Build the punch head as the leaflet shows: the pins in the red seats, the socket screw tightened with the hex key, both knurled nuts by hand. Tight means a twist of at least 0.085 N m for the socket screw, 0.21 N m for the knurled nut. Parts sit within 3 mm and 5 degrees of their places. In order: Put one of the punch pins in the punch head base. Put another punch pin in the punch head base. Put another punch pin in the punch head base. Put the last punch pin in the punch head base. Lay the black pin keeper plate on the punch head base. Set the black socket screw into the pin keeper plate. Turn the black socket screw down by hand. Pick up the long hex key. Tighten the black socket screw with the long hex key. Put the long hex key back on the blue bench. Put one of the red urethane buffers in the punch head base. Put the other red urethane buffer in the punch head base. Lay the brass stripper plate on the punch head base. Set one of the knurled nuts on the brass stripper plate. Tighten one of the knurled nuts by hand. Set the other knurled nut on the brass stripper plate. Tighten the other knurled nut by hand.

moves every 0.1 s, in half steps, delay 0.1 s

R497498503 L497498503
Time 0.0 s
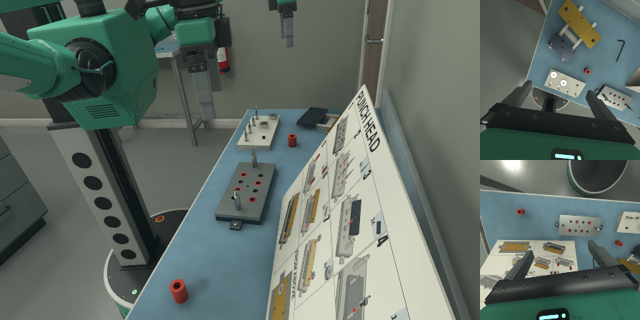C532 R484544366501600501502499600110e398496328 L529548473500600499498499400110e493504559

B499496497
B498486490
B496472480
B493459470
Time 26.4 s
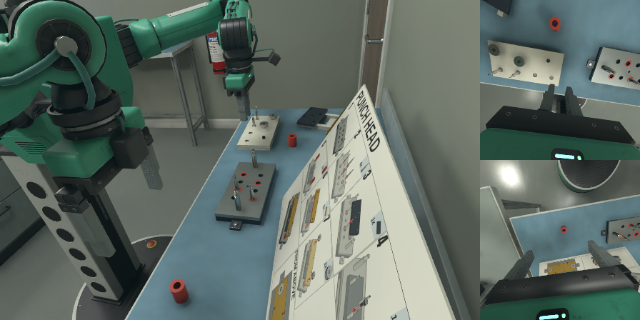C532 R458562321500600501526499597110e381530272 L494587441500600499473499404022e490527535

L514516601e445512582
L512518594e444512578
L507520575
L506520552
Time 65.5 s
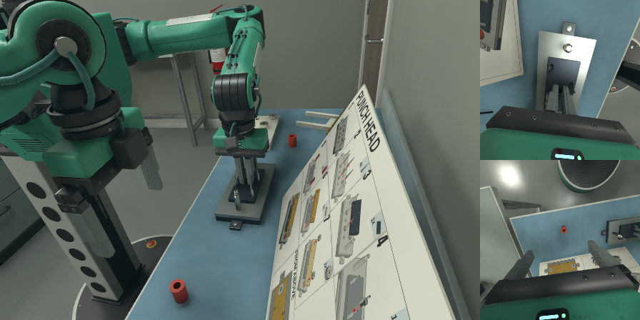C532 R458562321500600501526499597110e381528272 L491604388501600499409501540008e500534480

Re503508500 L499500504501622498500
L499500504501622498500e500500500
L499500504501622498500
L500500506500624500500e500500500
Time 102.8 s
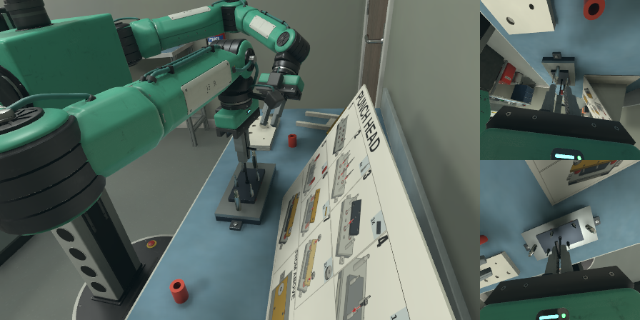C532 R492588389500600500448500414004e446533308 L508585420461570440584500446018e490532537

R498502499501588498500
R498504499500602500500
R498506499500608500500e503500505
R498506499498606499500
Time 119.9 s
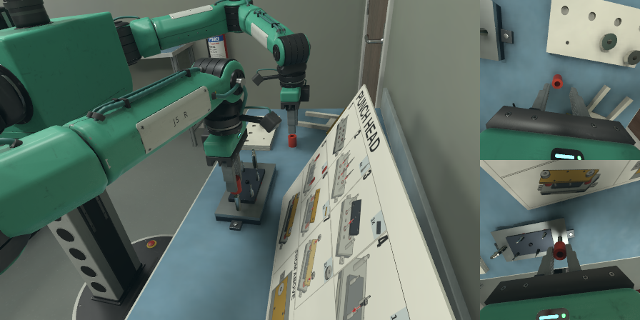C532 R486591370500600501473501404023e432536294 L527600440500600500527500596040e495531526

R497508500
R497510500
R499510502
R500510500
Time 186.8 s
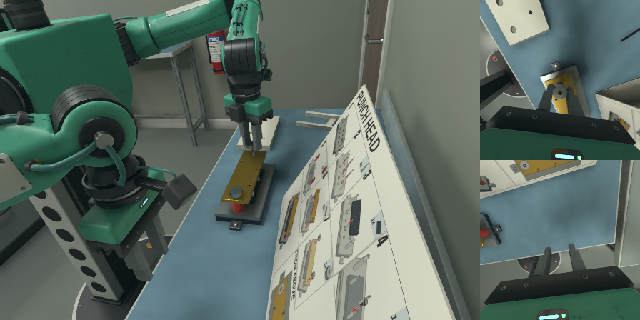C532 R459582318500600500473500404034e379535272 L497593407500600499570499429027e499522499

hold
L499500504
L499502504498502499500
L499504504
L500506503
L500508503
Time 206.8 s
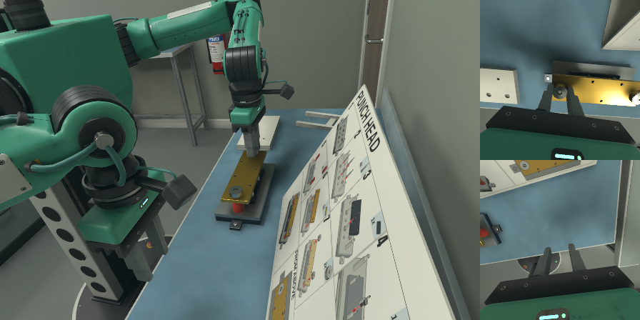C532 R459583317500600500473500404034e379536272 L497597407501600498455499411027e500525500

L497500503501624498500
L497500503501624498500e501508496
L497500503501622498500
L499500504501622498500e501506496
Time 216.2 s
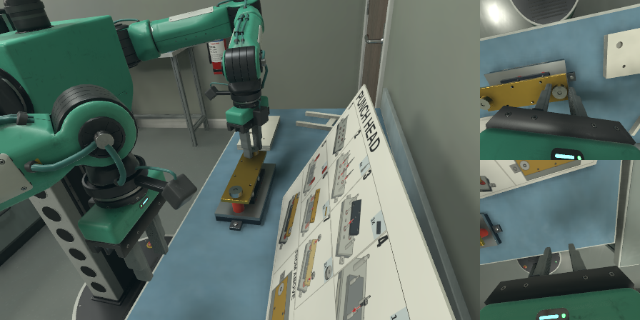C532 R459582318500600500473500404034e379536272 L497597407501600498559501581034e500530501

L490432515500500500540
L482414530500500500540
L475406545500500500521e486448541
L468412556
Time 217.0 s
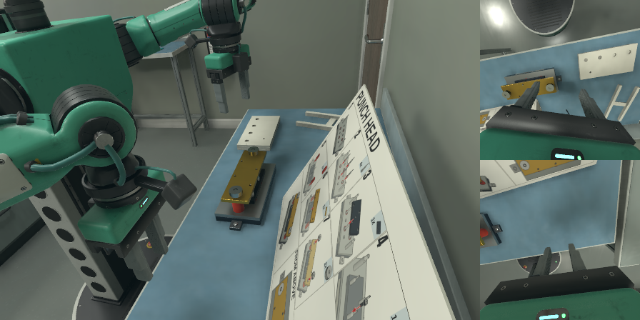C532 R459582318500600500473500404034e379536272 L488568422501600498559501581080e495515516

L484490528
L493498515
hold
L497500503
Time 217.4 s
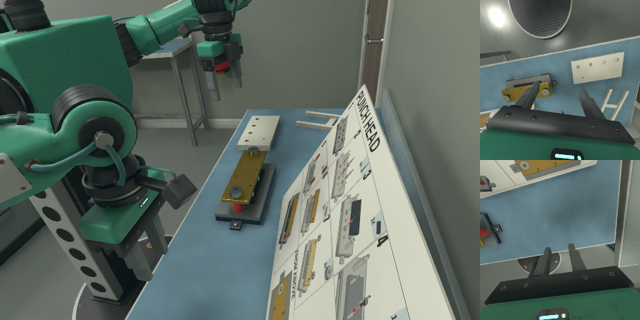C532 R459582318500600500473500404034e379536272 L485564429501600498559501581080e493514522

hold
hold
hold
hold
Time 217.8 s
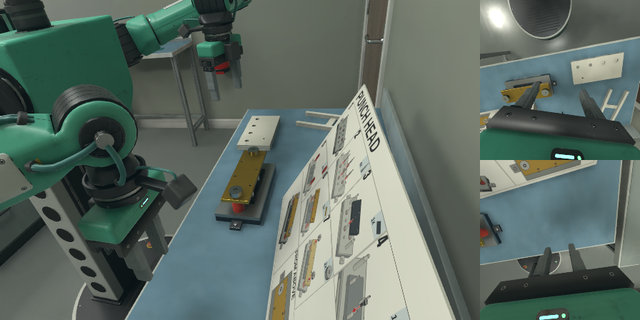C532 R459582318500600500473500404034e379536272 L485564429501600499559501581080e493514522

hold
hold
hold
hold
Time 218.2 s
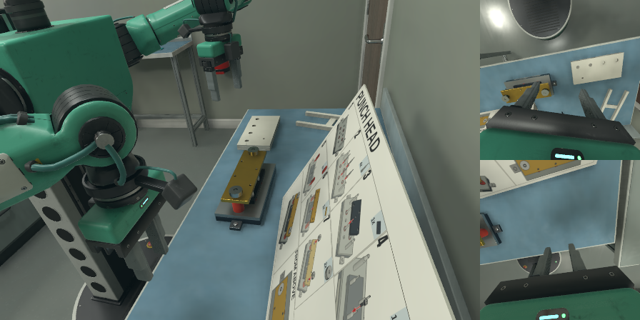C532 R459582318500600500473500404034e379536272 L485564429501600499559501581080e493514522

done
